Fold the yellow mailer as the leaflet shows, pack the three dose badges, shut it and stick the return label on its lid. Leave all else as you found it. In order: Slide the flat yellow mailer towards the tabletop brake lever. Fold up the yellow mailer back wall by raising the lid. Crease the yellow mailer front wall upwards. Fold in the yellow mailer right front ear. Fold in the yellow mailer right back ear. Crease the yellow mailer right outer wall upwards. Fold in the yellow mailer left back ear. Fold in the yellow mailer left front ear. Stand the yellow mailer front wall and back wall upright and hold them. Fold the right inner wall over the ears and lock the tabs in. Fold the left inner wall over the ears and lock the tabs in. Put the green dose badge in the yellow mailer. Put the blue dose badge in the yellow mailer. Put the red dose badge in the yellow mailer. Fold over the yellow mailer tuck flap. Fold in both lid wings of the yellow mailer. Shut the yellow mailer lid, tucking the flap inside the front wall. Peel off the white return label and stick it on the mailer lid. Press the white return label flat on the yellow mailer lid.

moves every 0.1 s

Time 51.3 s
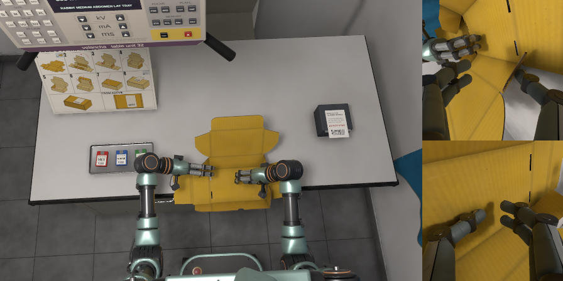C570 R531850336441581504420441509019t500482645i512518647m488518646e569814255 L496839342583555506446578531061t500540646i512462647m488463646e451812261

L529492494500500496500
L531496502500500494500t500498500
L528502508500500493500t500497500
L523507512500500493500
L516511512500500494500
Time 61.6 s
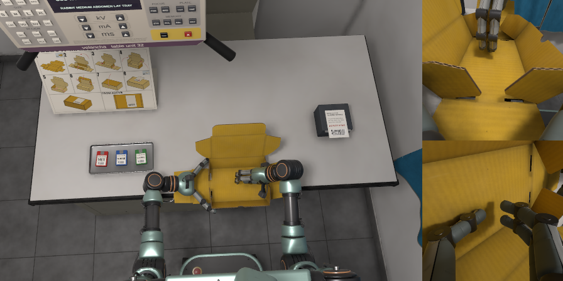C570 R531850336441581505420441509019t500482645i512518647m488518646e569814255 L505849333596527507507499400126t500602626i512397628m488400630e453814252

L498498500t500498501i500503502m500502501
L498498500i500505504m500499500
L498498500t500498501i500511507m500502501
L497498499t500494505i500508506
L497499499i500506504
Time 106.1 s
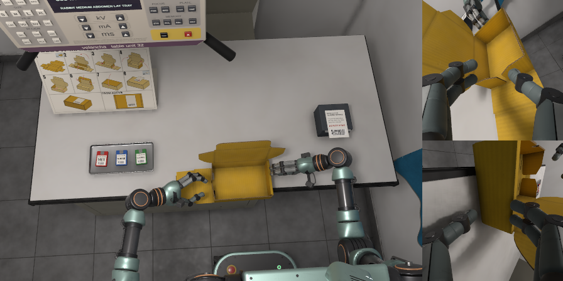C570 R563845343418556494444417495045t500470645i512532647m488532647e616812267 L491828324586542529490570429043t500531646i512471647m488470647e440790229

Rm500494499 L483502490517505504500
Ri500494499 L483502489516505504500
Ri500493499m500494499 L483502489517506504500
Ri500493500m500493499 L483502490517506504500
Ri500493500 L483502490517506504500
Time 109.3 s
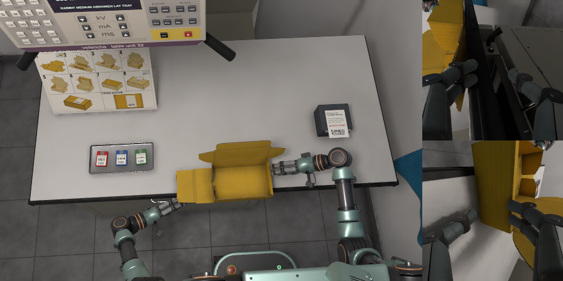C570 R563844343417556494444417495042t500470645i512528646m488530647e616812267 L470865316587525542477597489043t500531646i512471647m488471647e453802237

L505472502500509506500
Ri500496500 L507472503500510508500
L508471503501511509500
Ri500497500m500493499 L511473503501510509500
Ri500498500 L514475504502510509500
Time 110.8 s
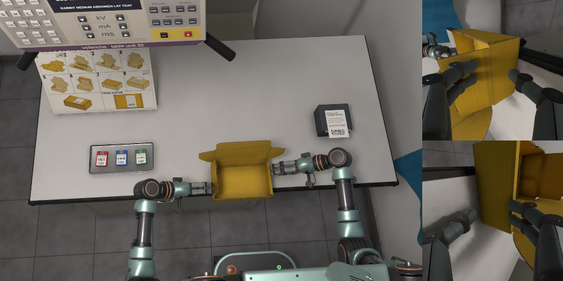C570 R563844343418556494444417495043t500470645i512529647m488530647e616812267 L497837325581557514441581507043t500531646i512473646m488470647e452801237

L522502504500499507500i500497500m500501500
L522506504499498511500i500495501m500501500
Rm500492499 L516510503499498514500i500494501
L509512500499498517500
Ri500499500m500491498 L506512497498497517500
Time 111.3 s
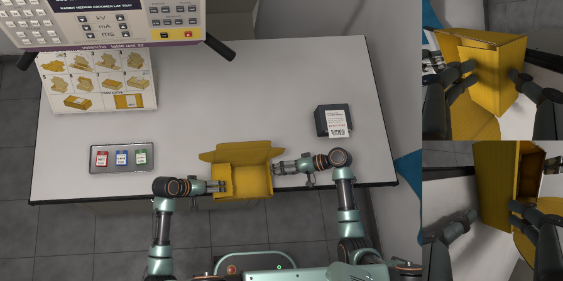C570 R563844343418556494444417495043t500470645i512529647m488530647e616812267 L505841327566573515425566505044t500531646i512469646m488470647e464808239

L505512495498497516500i500499501
L503508495499498511500i500500501
Lt500499500i500501501
Li500502500
Rm500493499 Li500503500
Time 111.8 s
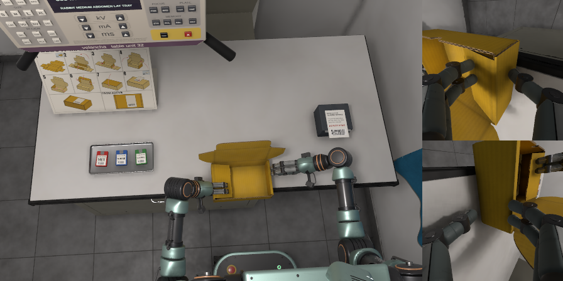C570 R563844343418556494444417495043t500470645i512530647m488529646e616812267 L506844326553583516416554501045t500531646i512467647m488471647e471811238

hold
R500501498i500499499 L501502498500501501500i500504500
R499495495 L502505499499500506500
R498490491 L503508499499499511500i500504500
R497491487m500497499 L504508499499498514500
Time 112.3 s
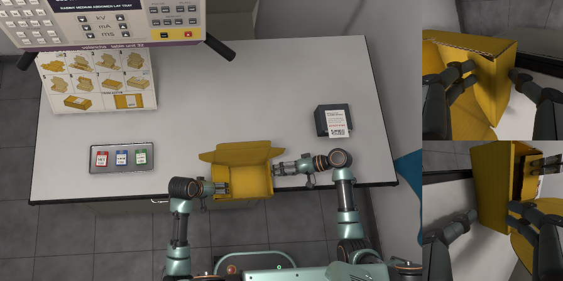C570 R563842342418557494443418495040t500470645i512528646m488524646e615813266 L506846326546587516412547500044t500531646i512469647m488471647e477813239

R496497485i500501501m500504501 L504509499499498515500i500504500
R496504490m500506501 L504509500499498515500
R498508496 L503509500498499515500t500499499i500503499
R499506499 L503509500498498515500
Rm500501500 L503509499499498514500
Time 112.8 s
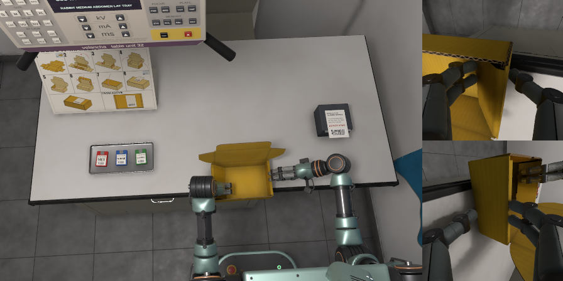C570 R561844338418557494443418495044t500470645i512531647m488530646e614814262 L507850326520597515402521495042t500531645i512472646m488471647e500816241

L502505498499500508500t500499500
Ri500498499 L501502498499500503500
L500502498
Ri500497499m500499501 Li500500501
Rm500499501 L500502498500501500500
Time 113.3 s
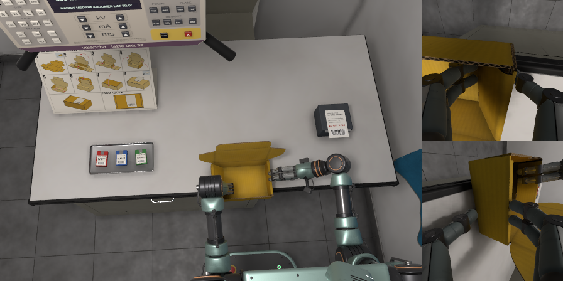C570 R561844338418557494443418495044t500470645i512531646m488531646e614814262 L508851326513598515401514494043t500531645i512472646m488471647e507815241

Ri500497500m500498501 Lt500500501m500504500
L498501498i500499500m500505500
Ri500496500 L497501498500501499500m500505500
L496501498500501498500t500498500i500501500m500501500
Rm500497500 L496501499500500498500t500490497i500509498m500507498
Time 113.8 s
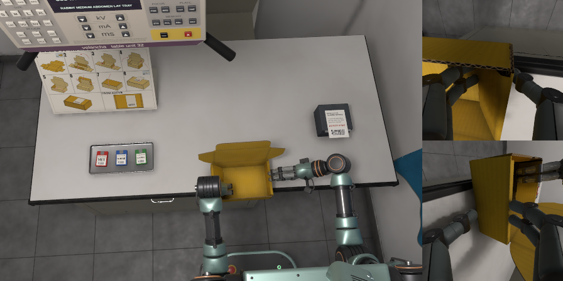C570 R561844338418557494444418495044t500470645i512531647m488531647e614814262 L507851326514598515401515495042t500531646i512470647m488473647e505816241

L495501499500500497500t500481494i500516496m500514496
R500501499i500496499m500497499 L495500499501501496500t500477492i500520495m500519494
Ri500495499 L496499499501501494500t500481493i500514496
L497498499501501493500t500482494i500514497m500514496
Rm500497500 L497499499500501493500i500514496m500514496
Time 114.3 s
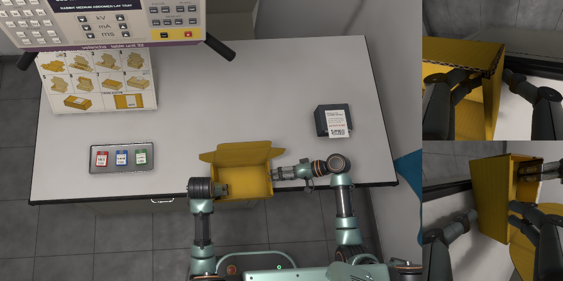C570 R561844338418557494444418495043t500470645i512530646m488530647e614814262 L505851326523596516403524497021t500519643i512481645m488482645e494816240

L496499499500501492500i500515495m500516495
Ri500496500 L495498499501501491500t500483494i500517494m500517494
L495499499501501491500i500517494m500518494
L497499499501501493500
Lt500485494i500516494m500517494
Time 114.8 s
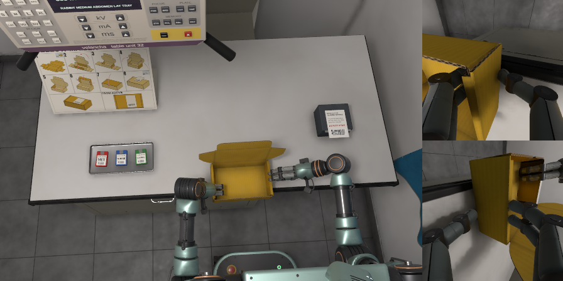C570 R561844338418557494444418495043t500470645i512530647m488530647e614814262 L503851326537592516407537499011t500514642i512486645m488486645e481814239

L501499499500500498500
L501499499500500499500
Lt500484493i500511496
L501499500
Rm500497499
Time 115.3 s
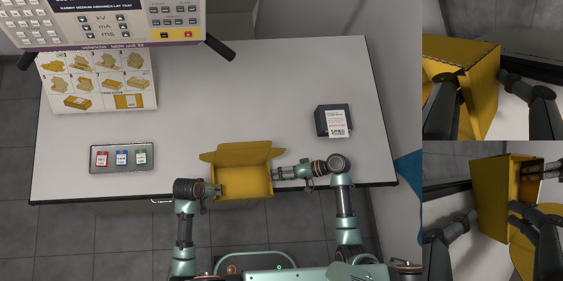C570 R561844338418556494444417495043t500470645i512530647m488530647e614814262 L503851326538591516408538499005t500512642i512490644m488490644e480814238

hold
Ri500496499 Lt500484494m500513495
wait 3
Ri500496500m500498500 L502500500500500505500i500512495m500514494
L503500500499499509500
L504500500499498511500t500483492i500514494m500515493
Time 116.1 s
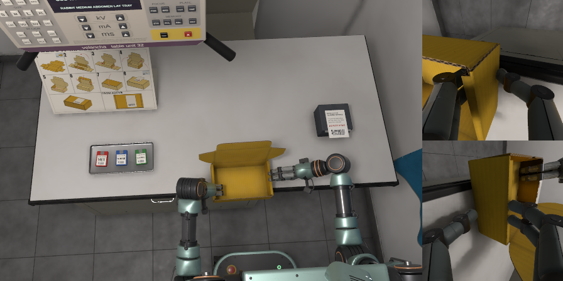C570 R561844338418557494444418495043t500470645i512529646m488529646e614814262 L503852326532594515405532498005t500512644i512490645m488491645e485815239

L504500500499498512500
L503501499499498512500
L503500499499499510500t500482491i500511495m500513494
Rm500498500 L502500499500499506500
hold
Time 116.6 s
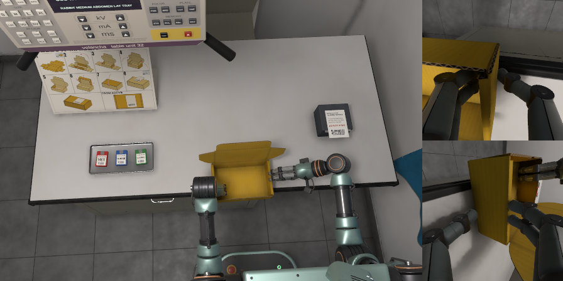C570 R561844338418556494444417495043t500470645i512529647m488529646e614814262 L504852326514598515401515495004t500513644i512492644m488492644e501816240

L500499500500500501500
hold
hold
Rm500498500
R500500498m500498501 Lt500484492i500509497m500510496
R500492498 Lt500487494i500506498m500508497
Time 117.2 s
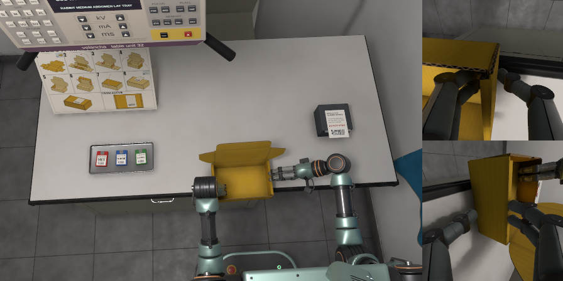C570 R561844338418557494444418495043t500470645i512529647m488529647e614814262 L504852326513598515401514495004t500513644i512492644m488492644e501816241

R500484499 L500499500t500490496i500504499m500506498
R500485507i500499500 L500499507t500492497i500503500m500505499
R499492515i500503500m500501499 L500499515t500493497i500502499m500504499
R499497519 L499500520t500493497i500501499m500503499
R499498519 L499500520500501500500t500492497i500502499m500505498
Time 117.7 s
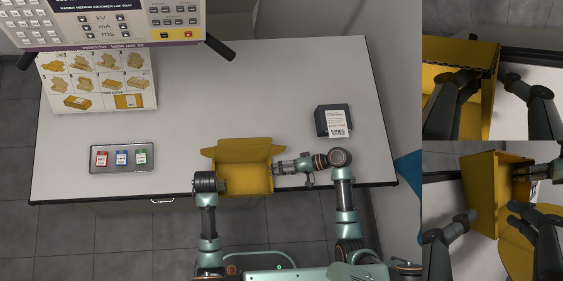C570 R561839343418557494443418495041t500470645i512528646m488528647e613812267 L504852332513598515401514495006t500513644i512491645m488490645e501815246

R499497518500501500500m500501500 L499499519t500493498i500502500m500505499
R499497517 L499499518t500494498
R499497517 L499499518
R499497517 L499499518m500506498
R499498518 L499499519
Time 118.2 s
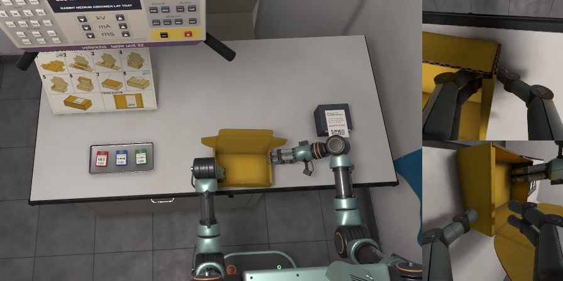C570 R560838353418557494443418496042t500470645i512529646m488529646e613809277 L503852342513598514401514496006t500513645i512490645m488490646e500814257

R499498517 L499499518
R500498510501501500500 L499500511
L499501502500501500500
hold
L500501498
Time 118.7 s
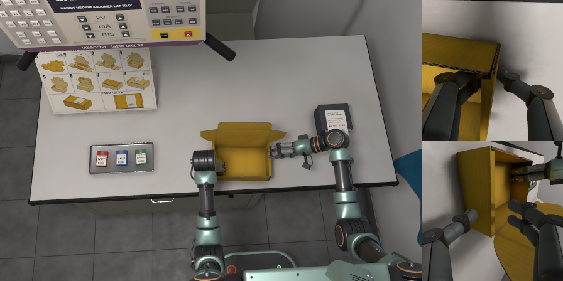C570 R560837358418557496443418496042t500470645i512529646m488529646e613807281 L503852348513598514401514497006t500513645i512490645m488490646e499812261

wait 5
R501499500
hold
hold
L500501499
hold
Lt500497499i500501500m500503499
Lt500501500i500501500m500501500
Lt500502500i500498500m500498500
Lt500503500i500497500m500497500
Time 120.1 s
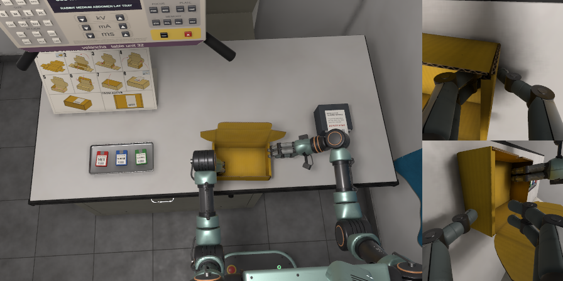C570 R560837358418557496443418496042t500470645i512529646m488529646e613806281 L503853348513598514401514497008t500514645i512490645m488488646e499812262

Lt500504500i500495500m500496500
Lt500509500i500489501m500491500
Lt500519500i500480501m500484500
Lt500520501i500478501
Lt500519501i500489500
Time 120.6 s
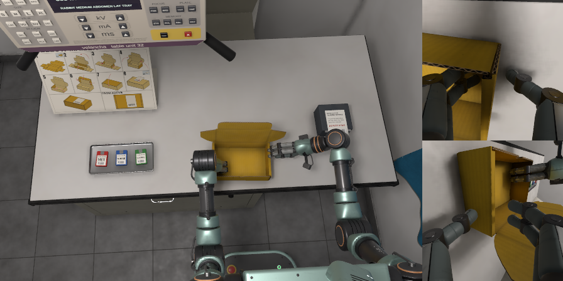C570 R560837358418557496443418496042t500470645i512529646m488529646e613806281 L503852348513598514401514497041t500529644i512470646m488473646e499812262

Lt500514501i500498500
L499498499500502497500t500511501
L499491500500505491500
L498486501501507485500t500504501
L498487502501505483500t500494501
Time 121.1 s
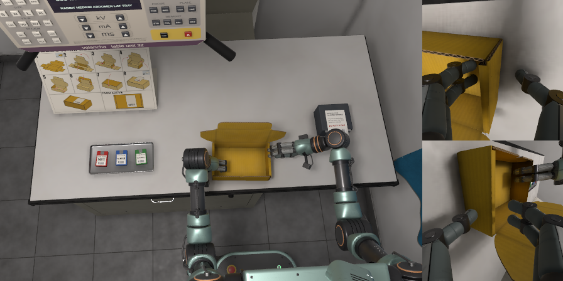C570 R560837358418557496443418496042t500470645i512529646m488529646e613806281 L503849348529595513404528504053t500541645i512470646m488471646e492812263

L498490502500504483500t500491500
L499491503500503483500t500491500
L499491504500502483500
L498491504500502483500
L497488505500503483500
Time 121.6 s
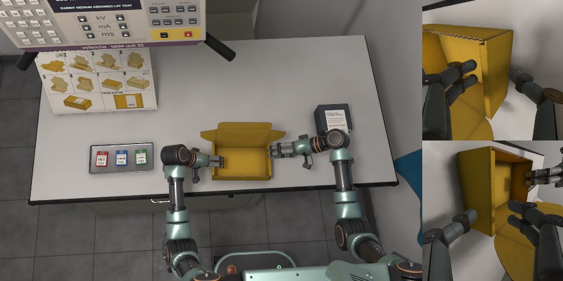C570 R560837358418557496443418496042t500470645i512529646m488529646e613806281 L502844351558581511418557508043t500531645i512470646m488471646e477808265

L497485507501503483500
L495488507499502484500
L492495505494501486500
L490499504491501487500
L490500504491501487500
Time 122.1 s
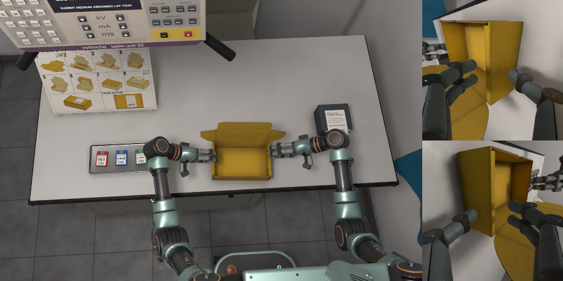C570 R560837358418557496443418496042t500470645i512529646m488529646e613806281 L499840354578562502438578504043t500531645i512470646m488471646e470801273

L492500503493500490500
hold
hold
hold
hold
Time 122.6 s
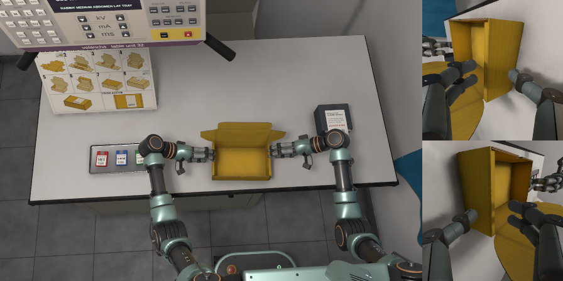C570 R560837358418557496443418496042t500470645i512529646m488529646e613807281 L497840355582557500443582500043t500531645i512470646m488471646e469798278

hold
hold
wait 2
L499504498
L498509497
L499510498
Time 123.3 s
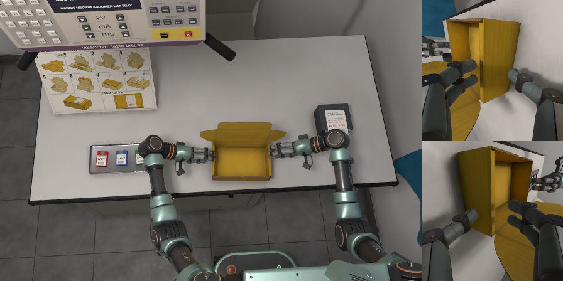C570 R560837358418557496443418496042t500470645i512529646m488529646e613807281 L497842354582557500443582500043t500531645i512470646m488471646e469798278

L500509499
L501508499
L502508499
L502507499i500504500
Lm500505500
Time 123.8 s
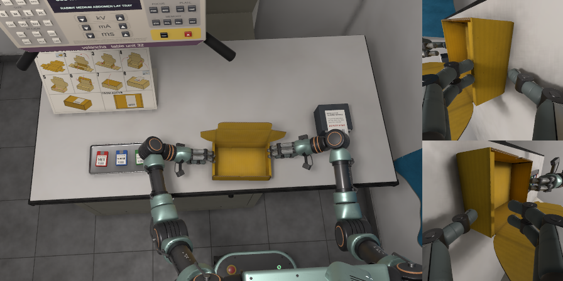C570 R560837358418557496443418496042t500470645i512529646m488529646e613806281 L496845354583556500444583501048t500531645i512466646m488466646e470798279

Li500507500m500506500
Li500508500m500508500
Li500509500
Li500510500m500509500
Li500511500m500510500
Li500511499m500510500
Li500512499m500511500
Li500512499
L502507498499500503500i500512499m500511499
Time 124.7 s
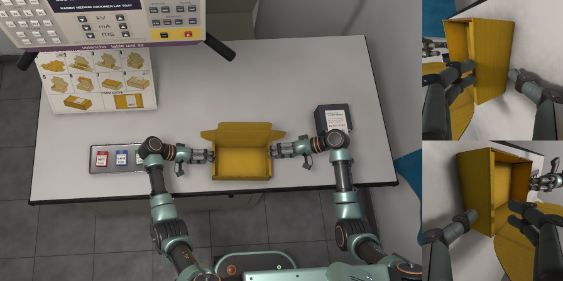C570 R560837358418557496443418496042t500470645i512529646m488529646e613806281 L497844355583556500444583501046t500531645i512468647m488468647e470798279

L502506498499500508500i500512499m500511499
L502505499499499513500i500513498m500512498
L502505498499499515500
L502505498499499515500i500514498m500512498
L502506498499499515500m500512498
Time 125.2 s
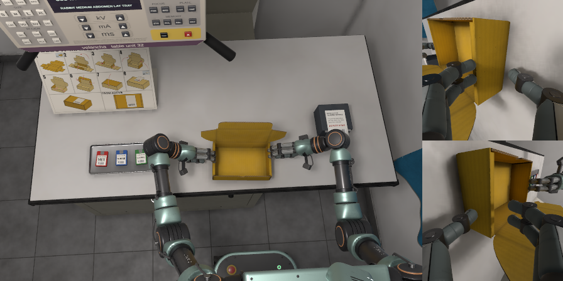C570 R560837358418557496443418496042t500470645i512529646m488529646e613806281 L497843355570571501429570501045t500531645i512469647m488469647e471800277

L501507498499500515500
L500508498498500510500i500513498m500512499
Li500513498
Li500513498
L499510497499499503500i500513498
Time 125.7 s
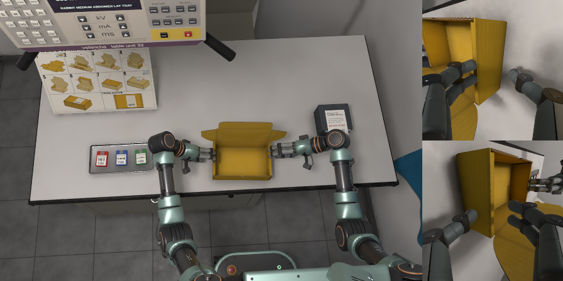C570 R560837358418557496443418496042t500470645i512529646m488529646e613806281 L497842355564577500423564501044t500531645i512470646m488470647e473801277

hold
hold
R499499500 Li500513498
R499495500e500495501 L499505497e504497499
R500487500e500487501 L499497497e504489499
R500479500e500480501 L500488498m500510498e503483499
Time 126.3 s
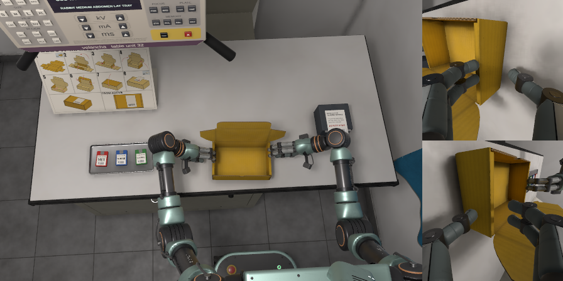C570 R560835358418557496443418496042t500470645i512529646m488529646e613804281 L497841355563578500422563500039t500531645i512475646m488475646e473799276

R500474499e500478501 L500479498m500506499e502480500
R500474497e500478501 L501474498i500496501m500497500e501479501
R501477497e500478502 L501476497i500490502m500491501e501479501
R501479499e500478502 L501479498i500490502m500491501e501479502
R500483500e500478502 L500482499i500493501e501479502
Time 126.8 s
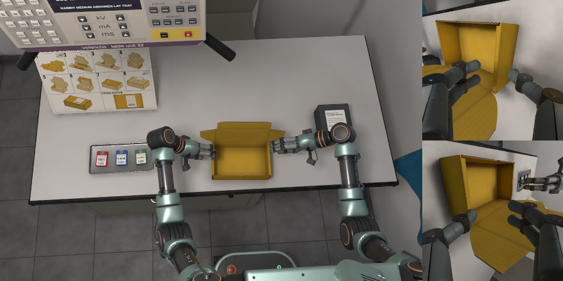C570 R560822358418557496443418496042t500470645i512529646m488529646e613793281 L497830354562579500421562500040t500531645i512474646m488474646e474788276

R500490499e500482502 L500489500e502483502
Lm500498500
hold
hold
R501498500500500500500
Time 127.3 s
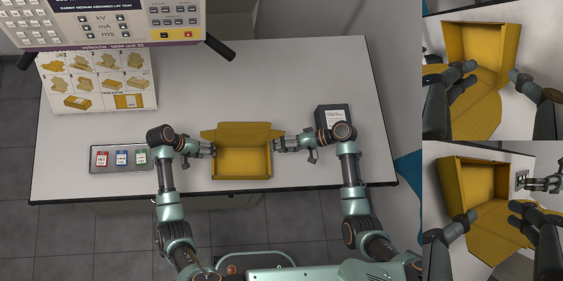C570 R560819358418557495443418496042t500470645i512529646m488529646e613788281 L496827355562579500421562500043t500531645i512471647m488471646e474784276

Ri500499500m500499500 Lt500501500i500499500m500499500
R504497500495501501500t500501500 L489500494500498503500t500506500i500493500m500494500
R509494502488504503500t500504499i500497499m500497499 L471502487499494507500
R512492504485505504500t500504500i500496500m500496500 L460504482498492509500m500495500
R513492503483505504500t500502500i500498500m500498500 L457504481498492509500
